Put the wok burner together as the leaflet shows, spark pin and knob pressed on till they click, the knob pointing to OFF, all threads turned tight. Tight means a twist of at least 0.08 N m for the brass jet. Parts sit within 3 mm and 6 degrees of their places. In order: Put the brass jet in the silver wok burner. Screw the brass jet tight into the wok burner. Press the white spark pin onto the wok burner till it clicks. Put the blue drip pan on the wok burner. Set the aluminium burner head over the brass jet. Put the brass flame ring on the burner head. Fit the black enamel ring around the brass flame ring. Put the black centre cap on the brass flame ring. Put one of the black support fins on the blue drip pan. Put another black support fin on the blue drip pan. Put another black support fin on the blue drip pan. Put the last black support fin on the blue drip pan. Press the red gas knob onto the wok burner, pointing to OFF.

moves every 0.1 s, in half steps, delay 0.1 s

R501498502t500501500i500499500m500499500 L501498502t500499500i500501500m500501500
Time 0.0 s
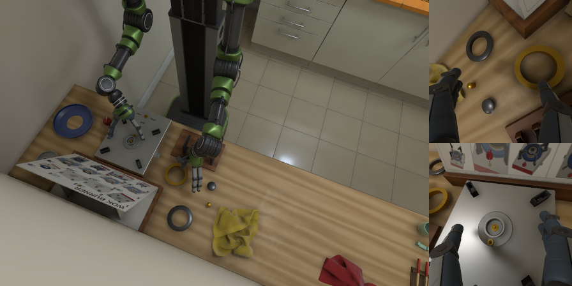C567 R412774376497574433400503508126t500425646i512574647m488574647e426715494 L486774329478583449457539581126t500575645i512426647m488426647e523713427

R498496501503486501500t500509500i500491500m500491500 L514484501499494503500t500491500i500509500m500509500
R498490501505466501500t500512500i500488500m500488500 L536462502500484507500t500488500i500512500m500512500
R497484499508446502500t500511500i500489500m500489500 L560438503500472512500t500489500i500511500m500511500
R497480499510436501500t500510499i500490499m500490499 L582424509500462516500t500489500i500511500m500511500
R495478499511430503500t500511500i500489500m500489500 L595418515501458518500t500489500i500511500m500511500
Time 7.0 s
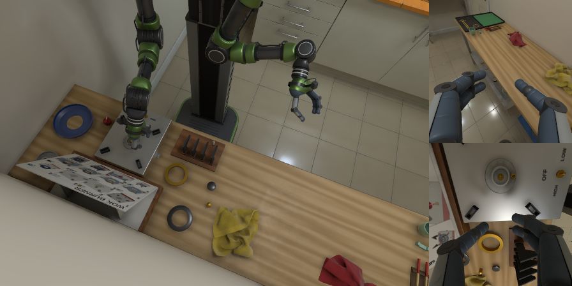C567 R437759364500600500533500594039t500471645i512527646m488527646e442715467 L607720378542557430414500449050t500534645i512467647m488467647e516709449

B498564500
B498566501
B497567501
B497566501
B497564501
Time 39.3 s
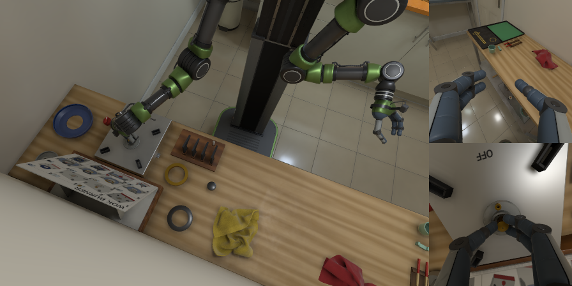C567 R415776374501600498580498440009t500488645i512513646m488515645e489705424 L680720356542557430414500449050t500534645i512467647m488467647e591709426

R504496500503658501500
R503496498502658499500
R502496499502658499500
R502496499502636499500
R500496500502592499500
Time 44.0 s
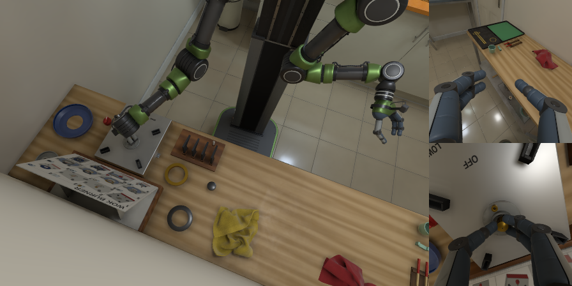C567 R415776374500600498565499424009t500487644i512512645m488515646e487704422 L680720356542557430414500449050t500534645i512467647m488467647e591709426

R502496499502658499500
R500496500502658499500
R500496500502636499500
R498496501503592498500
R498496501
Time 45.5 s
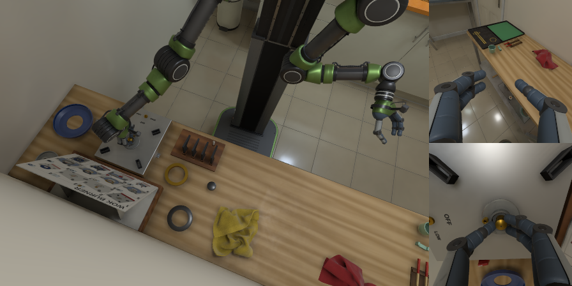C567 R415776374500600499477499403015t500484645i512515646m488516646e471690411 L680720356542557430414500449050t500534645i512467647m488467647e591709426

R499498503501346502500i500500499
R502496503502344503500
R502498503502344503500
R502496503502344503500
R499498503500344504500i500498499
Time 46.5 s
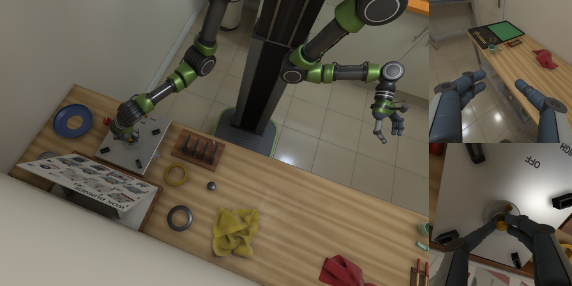C567 R415776373501600500597499526017t500483644i512516645m488518646e496710433 L680720356542557430414500449050t500534645i512467647m488467647e591709426

hold
Rt500499501i500502501
R501498502
hold
Ri500500501m500501501
R504500502t500504500i500496500m500501500
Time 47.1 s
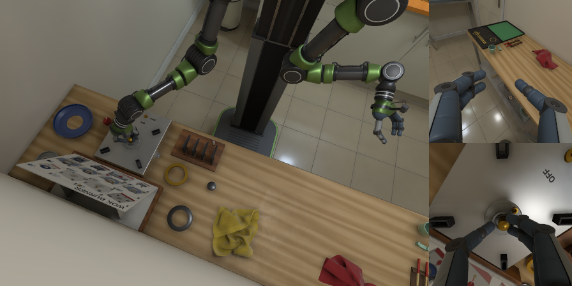C567 R414775373500600499589500545019t500482645i512518646m488518646e497711436 L680720356542557430414500449050t500534645i512467647m488467647e591709426

R507500503m500501500
R507502503500502500500t500504500i500495500
Rt500504500i500495500
R504500502500504500500t500501500i500499500m500499500
R504500502500506500500t500505498i500497498m500496499
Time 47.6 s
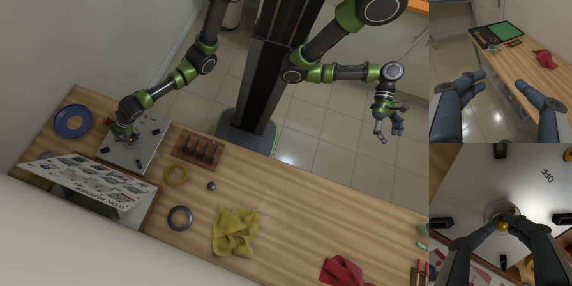C567 R415776373500600499590500545014t500486646i512514647m488519646e497711436 L680720356542557430414500449050t500534645i512467647m488467647e591709426

R504500502502534499500t500508496i500494497m500493498
R504500502502572499500t500509496m500493498
R504498502502610499500t500510496i500494498m500494498
R504498502500636500500t500512495i500493497m500494498
R504498502499650503500t500513494i500492497m500493497
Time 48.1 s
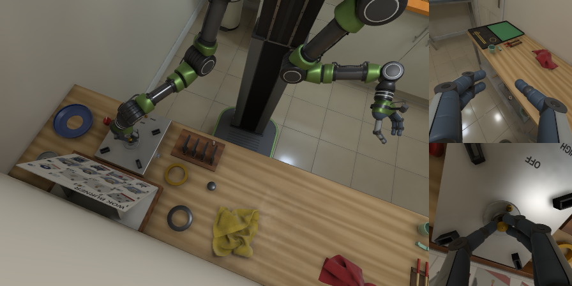C567 R415776374501600500600499508010t500486645i512512646m488515645e496710434 L680720356542557430414500449050t500534645i512467647m488467647e591709426

R504498502499656503500t500515493i500491496m500492497
R504496502502656503500m500491497
R503496501503658501500
R503496501503658501500
R503496501503658501500
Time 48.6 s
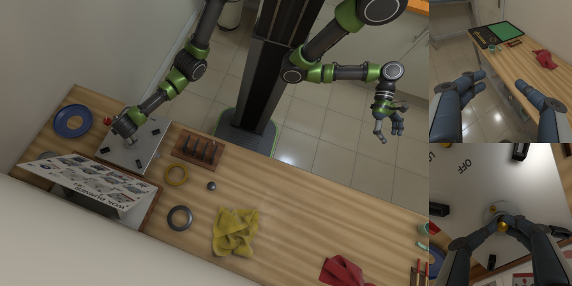C567 R415776374500600498557498418009t500487644i512512645m488515645e487704422 L680720356542557430414500449050t500534645i512467647m488467647e591709426

R502496499503658501500
R502496499502658499500
R500494500502636499500
R500494500502592499500
hold
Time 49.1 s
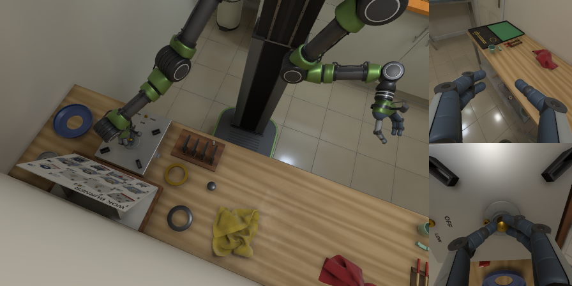C567 R416776374499600499461499408009t500487644i512512645m488515645e472691412 L680720356542557430414500449050t500534645i512467647m488467647e591709426

hold
hold
hold
hold
R496494500499498498500t500508497i500495498m500495498
R494492501499486498500t500501500i500499500m500499500
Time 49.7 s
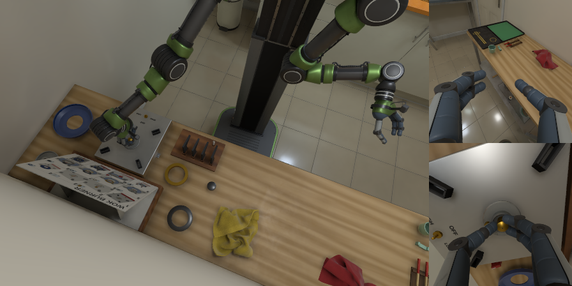C567 R416776374499600500449500414009t500487644i512512645m488515645e469689411 L680720356542557430414500449050t500534645i512467647m488467647e591709426

R491494501499446498500t500499500i500501500m500501500
R491494501498404501500t500498500i500502500m500503500
R494494501499368503500t500499499i500502499
R497496502499352503500t500500499m500501500
R499496503501346502500m500499500
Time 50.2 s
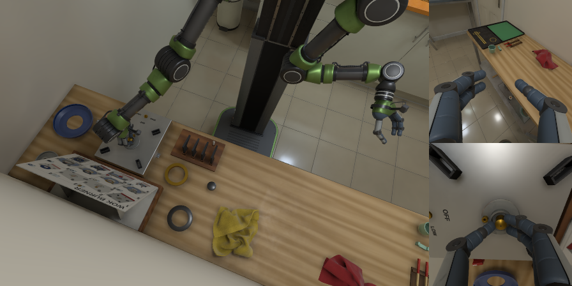C567 R415776374500600499487499401016t500483645i512515646m488517645e473692412 L680720356542557430414500449050t500534645i512467647m488467647e591709426

R500496504501344502500
R502496503502344503500
R502496503502344503500
R502498503500344504500i500497499
R499498503499344503500
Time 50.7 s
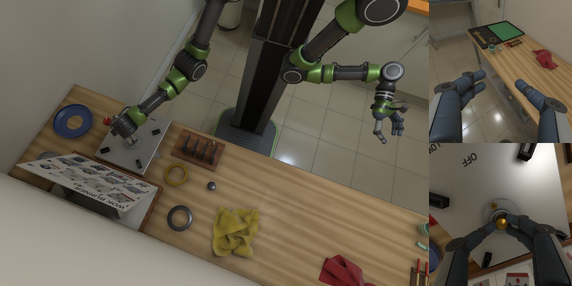C567 R415776373501600499579498439016t500484644i512517646m488516645e488705423 L680720356542557430414500449050t500534645i512467647m488467647e591709426

R499498503499350503500i500497499
R498496501498356504500i500498500
R497496499498390504500
R497496499498432504500i500500501
R497498499498470504500
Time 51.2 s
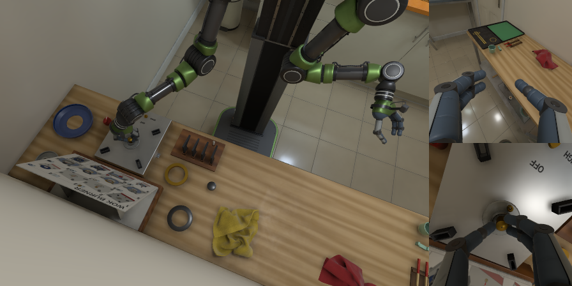C567 R415776373502600500594498533015t500483644i512515645m488516645e496710435 L680720356542557430414500449050t500534645i512467647m488467647e591709426

hold
R499498503i500499499
hold
Rt500499501i500501500m500502501
R501500502t500502501i500502501
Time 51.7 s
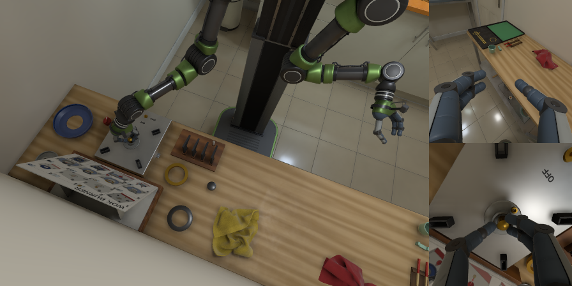C567 R414775373500600499589500545017t500483645i512517646m488518646e496711436 L680720356542557430414500449050t500534645i512467647m488467647e591709426

R504502502
R505502501503502501500t500504500
Rt500504500
R504498502500504500500t500504500
R504498502500506500500t500502499i500498499m500498499
R504500502500534500500t500507497i500494498m500494498
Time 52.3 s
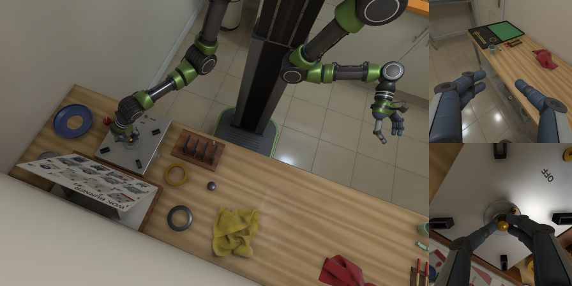C567 R415776373500600500590500544015t500487646i512518647m488519647e497711436 L680720356542557430414500449050t500534645i512467647m488467647e591709426

R505500504500572500500t500512493i500489496m500489496
R503498505500608500500t500515492i500488496m500488496
R503498505500634500500t500515493i500490497
R502496503501648502500
R504496502502656503500i500492497
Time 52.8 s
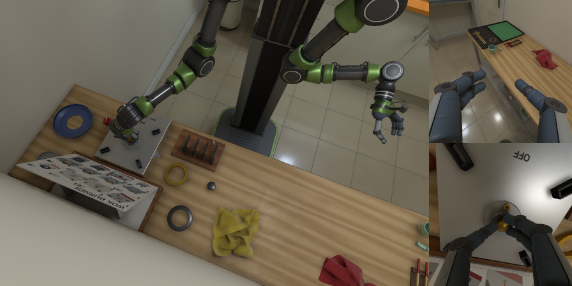C567 R415776374502600499599498488009t500487644i512513645m488515645e495709432 L680720356542557430414500449050t500534645i512467647m488467647e591709426

R504496502502658503500
R504496502502658503500
R503496501503658501500
R503496501503658501500
R502496499503658501500
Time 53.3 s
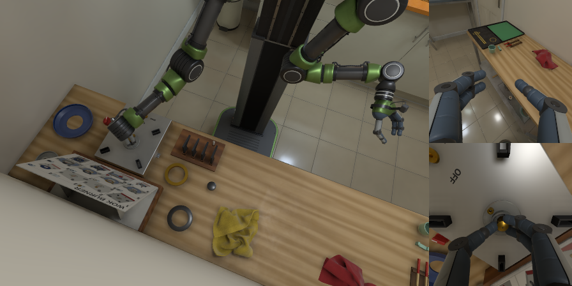C567 R415776374500600499539499408009t500487644i512512645m488515645e483701419 L680720356542557430414500449050t500534645i512467647m488467647e591709426

R502496499503658501500
R500494500502636499500i500495499
R498494501502594499500
Ri500499500m500487496
R494494501
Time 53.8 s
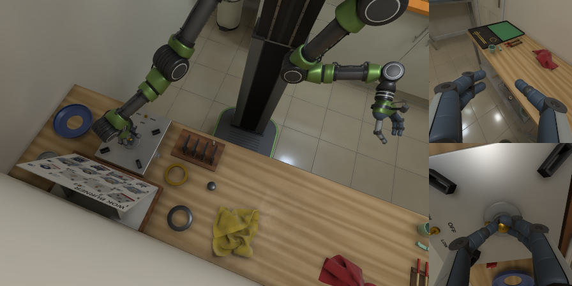C567 R417776374500600500454500411006t500488644i512507644m488517646e470689411 L680721356542557430414500449050t500534645i512467647m488467647e591709426

Ri500502500m500486495
hold
hold
R487492501498500501500t500508497i500501500m500491497
R484492500498490501500t500501500i500499500m500499500
R481492500498452501500t500498500i500501500m500501500
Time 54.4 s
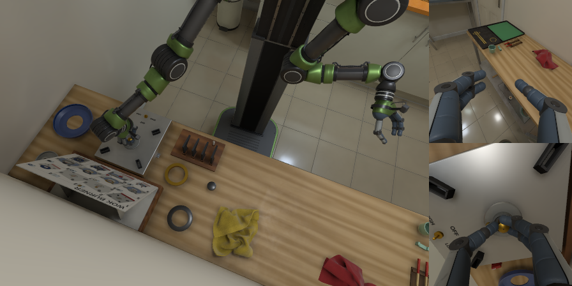C567 R417776374500600500450501414006t500489644i512507644m488518646e469688411 L680720356542557430414500449050t500534645i512467647m488467647e591709426

R481492500499412503500t500498500i500503500m500503500
R482492501499378503500t500498499i500505500m500504500
R483492503499364503500i500504500
R486494504499356503500i500503500m500500501
R489494504501362502500m500497500
